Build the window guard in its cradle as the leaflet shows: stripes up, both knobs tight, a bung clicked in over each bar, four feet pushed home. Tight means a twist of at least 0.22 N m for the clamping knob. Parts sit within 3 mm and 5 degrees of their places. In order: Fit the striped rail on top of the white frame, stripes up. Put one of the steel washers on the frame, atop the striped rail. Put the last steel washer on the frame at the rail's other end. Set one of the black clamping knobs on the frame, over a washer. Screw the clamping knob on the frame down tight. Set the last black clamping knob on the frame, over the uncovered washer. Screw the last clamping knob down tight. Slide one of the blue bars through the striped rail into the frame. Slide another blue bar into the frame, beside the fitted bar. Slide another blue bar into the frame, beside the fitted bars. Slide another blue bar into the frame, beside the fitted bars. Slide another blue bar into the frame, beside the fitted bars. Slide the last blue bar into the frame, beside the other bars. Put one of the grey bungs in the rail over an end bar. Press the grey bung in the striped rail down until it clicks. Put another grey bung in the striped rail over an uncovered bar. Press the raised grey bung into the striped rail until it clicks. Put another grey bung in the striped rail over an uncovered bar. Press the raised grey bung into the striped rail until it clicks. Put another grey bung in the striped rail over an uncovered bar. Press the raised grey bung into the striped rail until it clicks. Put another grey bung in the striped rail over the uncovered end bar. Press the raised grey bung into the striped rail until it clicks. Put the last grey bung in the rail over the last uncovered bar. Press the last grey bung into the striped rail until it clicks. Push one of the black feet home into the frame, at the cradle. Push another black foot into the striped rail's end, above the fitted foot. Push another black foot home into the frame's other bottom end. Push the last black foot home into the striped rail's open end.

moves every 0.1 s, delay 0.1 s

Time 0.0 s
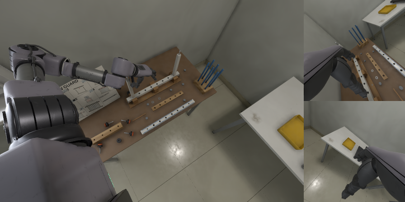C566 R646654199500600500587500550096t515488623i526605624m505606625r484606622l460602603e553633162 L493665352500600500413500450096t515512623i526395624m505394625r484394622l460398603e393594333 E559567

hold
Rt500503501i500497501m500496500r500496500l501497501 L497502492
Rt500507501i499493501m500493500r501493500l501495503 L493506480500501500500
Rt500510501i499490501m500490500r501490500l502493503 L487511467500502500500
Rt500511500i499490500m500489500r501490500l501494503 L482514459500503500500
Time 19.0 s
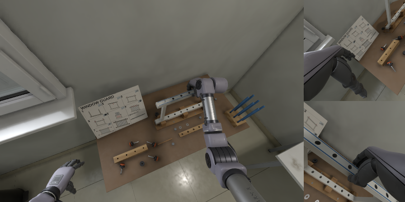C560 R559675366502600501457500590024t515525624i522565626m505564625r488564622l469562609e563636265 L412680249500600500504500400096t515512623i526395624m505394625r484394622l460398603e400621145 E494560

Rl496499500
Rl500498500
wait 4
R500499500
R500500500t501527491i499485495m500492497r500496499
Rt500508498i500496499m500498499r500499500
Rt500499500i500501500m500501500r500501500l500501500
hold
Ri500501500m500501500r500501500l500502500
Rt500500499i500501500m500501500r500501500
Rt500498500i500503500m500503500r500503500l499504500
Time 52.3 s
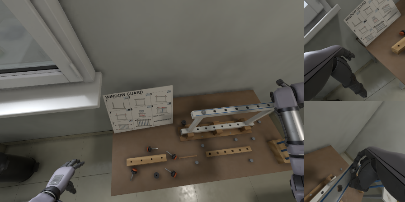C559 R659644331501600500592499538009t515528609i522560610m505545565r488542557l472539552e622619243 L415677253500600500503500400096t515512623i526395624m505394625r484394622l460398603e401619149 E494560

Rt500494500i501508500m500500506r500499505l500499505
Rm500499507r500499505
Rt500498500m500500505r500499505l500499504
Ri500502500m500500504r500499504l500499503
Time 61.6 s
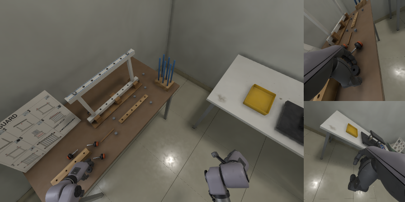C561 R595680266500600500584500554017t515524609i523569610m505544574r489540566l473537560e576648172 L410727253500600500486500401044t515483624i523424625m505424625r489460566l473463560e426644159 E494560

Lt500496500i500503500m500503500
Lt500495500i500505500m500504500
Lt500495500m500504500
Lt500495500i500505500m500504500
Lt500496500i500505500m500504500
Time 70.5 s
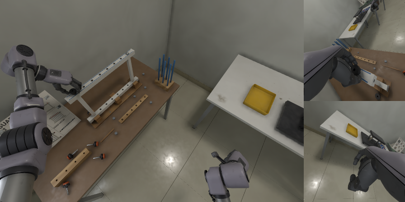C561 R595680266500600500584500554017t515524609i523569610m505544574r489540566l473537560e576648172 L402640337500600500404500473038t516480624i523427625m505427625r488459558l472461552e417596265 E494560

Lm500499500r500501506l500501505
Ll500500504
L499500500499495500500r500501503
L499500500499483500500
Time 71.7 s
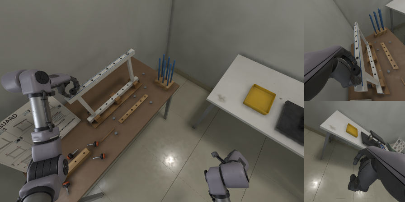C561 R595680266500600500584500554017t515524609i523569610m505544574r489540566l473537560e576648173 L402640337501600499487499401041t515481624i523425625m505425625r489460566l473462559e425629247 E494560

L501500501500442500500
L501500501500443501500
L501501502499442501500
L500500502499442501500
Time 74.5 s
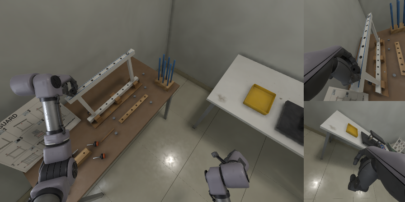C561 R595680266500600500584500554017t515524609i523569610m505544574r489540566l473537560e577647173 L402640337499600500479500402025t515473624i522433625m505434625r488458556l472460551e422627247 E494560

L499499500500556499500t503473490i499514495m500513494r500499500
L499499500500554499500t501487497i499507499m500506498
L499499501500550500500t499500500i500499500m500500501r500501500
L500498500500540500500t500501500m500499500r500501500
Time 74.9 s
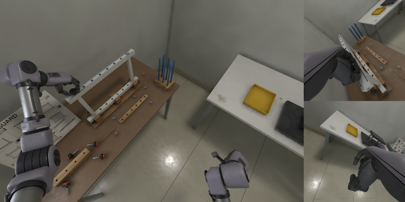C561 R595680267500600500584500554017t515524609i523569610m505544574r489540566l473537560e576647172 L402640338500600500414500449028t515475625i522432626m505433626r488458556l472460551e416611257 E494560

L500499500500523500500
L500500500500499500500t500500499i500499500m500499499
L500500499500475500500t500501500i500499500m500498500
L501501498500459500500t500505500i501495500m500495500r500500502l500501501
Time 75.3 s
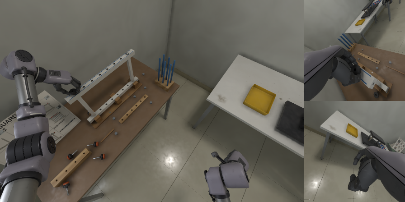C561 R595680267500600500584500554017t515524609i523569610m505544574r489540566l473537560e576648172 L402640338500600500415500447030t515476624i522430626m505431625r488458556l472460551e416609258 E494560

L501501499500450499500t500508500i501493500m500494500r500501505l500501504
L501500500500447499500t500506500i500495500r500502506l500501504
L501500501500444499500t500502500r500502506l500501505
L501500501500444499500i500501500r500501505l500501504
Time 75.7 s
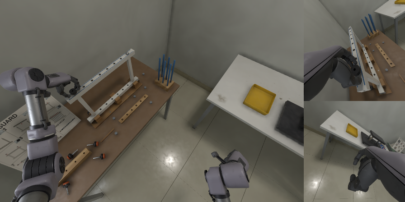C561 R595680266500600500584500554017t515524609i523569610m505544574r489540566l473537560e576648173 L402640337500600500473500404042t515482624i523424626m505426625r489460562l473461555e420626248 E494560

L501501501500445500500r500500504l500501504
L501500501500445500500
L501500501500444500500
L501500501499444500500
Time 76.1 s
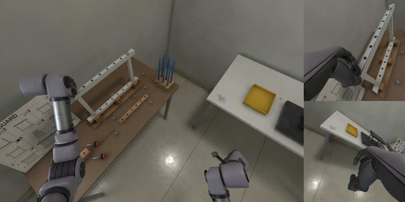C561 R595680266500600500584500554017t515524609i523569610m505544574r489540566l473537560e576648173 L402640338502600501549500413041t515482624i523425626m505425625r489460566l473462559e436631249 E494560

L500501501498446501500
L500500501498444501500
L500500501499444501500
L500499501499445500500t500498500i500503500m500502500
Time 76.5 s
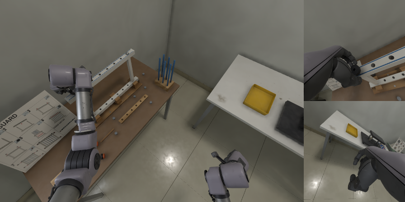C561 R595680267500600500584500554017t515524609i523569610m505544574r489540566l473537560e576648172 L402640338502600502598499481041t515481624i523426626m505425625r489460566l473462559e447623258 E494560

L500500501499447500500t500495500i499506500m500505500
L500499501499450500500m500505500
L500499500499468501500t500495500i499506500m500505500
L499499499499487501500t500496500i499506500
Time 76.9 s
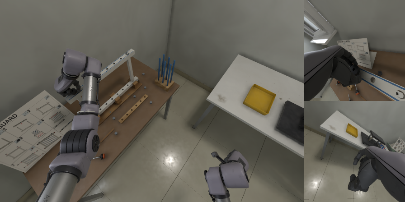C561 R595680267500600500584500554017t515524609i523569610m505544574r489540566l473537560e576647172 L402640339500600502594499535031t515477624i522432626m505430626r489460566l473462559e447606269 E494560

L500501499499498500500t500496500i500501500m500500499
Lt500499499i500502499m500501499
Lt501488497i500506498m500506498r500500499l500500499
Lt502477493i499513496m500513496r500500497l500500497
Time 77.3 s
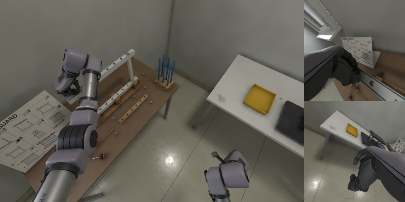C561 R595680267500600500584500554017t515524609i523569610m505544574r489540566l473537560e576648172 L402640338500600501593499537026t515475624i522435625m505432625r489460565l473462559e447605269 E494560

Lt503470489i499516495m500516494
Lr500500497
L500500499500503500500t503470489i499515495r500500497l500500498
L500500500500521500500l500500498
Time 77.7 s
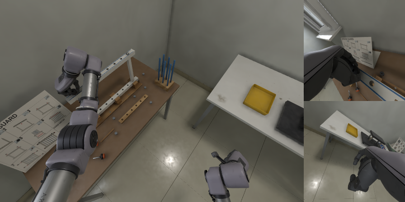C561 R595680267500600500584500554017t515524609i523569610m505544574r489540566l473537560e576648172 L402640338500600501593499536024t515473624i522436625m505433625r489460562l473462556e447606269 E494560

L501500499500542500500r500500497l500500498
L501500498500552501500r500499497l500499498
L500500498501556501500
L499500499501555501500r500499498l500499498
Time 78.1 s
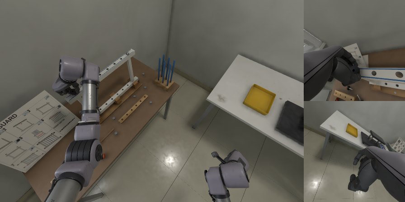C561 R595680267500600500584500554017t515524609i523569610m505544574r489540566l473537560e576647172 L403640338501600501596499472024t516473624i522436625m505433625r488459558l473461553e447623259 E494560

L499500498501556501500
L499499498500556501500t501471489m500514495r500499498l500499498
L499499498500555501500
L498499498501555500500
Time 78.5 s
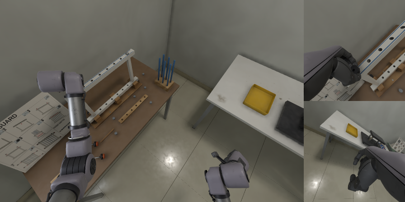C561 R595680267500600500584500554017t515524609i523569610m505544574r489540566l473537560e576647172 L403640338500600500540500408024t517472624i522435625m505433625r488458556l472460551e437631249 E494560

L498499498501555500500t500472490m500515494r500499499l500499499
L498499499500556500500
L498499499500556500500
L497499499500556499500
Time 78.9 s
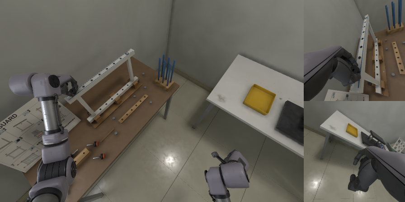C561 R595680267500600500584500554017t515524609i523569610m505544574r489540566l473537560e576647172 L402640337499600500473500404024t516472624i522435625m505433625r488457555l472460550e421626248 E494560

L498499499501555499500t500479493i499512496m500512496
L498499500501553499500t500493498i500504499m500504499
L498499500500549500500t501500500i500499500m500499500
L500499500500536500500
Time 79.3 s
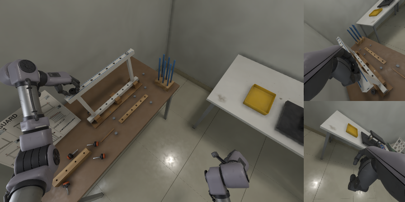C561 R595680266500600500584500554017t515524609i523569610m505544574r489540566l473537560e576647172 L402640337499600501415500447026t516474624i522435625m505432625r488457555l472460550e415609258 E494560

L501499500t500501500i500499500m500499500
L501500500500491499500m500499500
L501500501500469499500t499502500i500497500m500497500
L501500499499455499500t498506500i501492500m500493500r500501503l500501503
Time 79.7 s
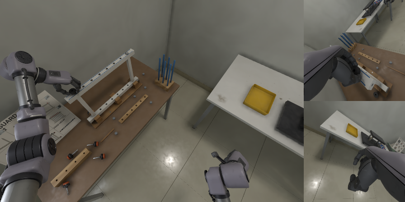C561 R595680267500600500584500554017t515524609i523569610m505544574r489540566l473537560e576648172 L402640338500600501418500443030t516476624i522433625m505430625r488457555l472460550e415611257 E494560

L501500499500449499500t499507500i501491500r500503506l501502505
L501500500500445499500t499505500i501493500m500497500r500502507l501502506
L501501501500444499500t500501500i500498500r500502506l500502505
L501500501500445500500r500500505l500501504
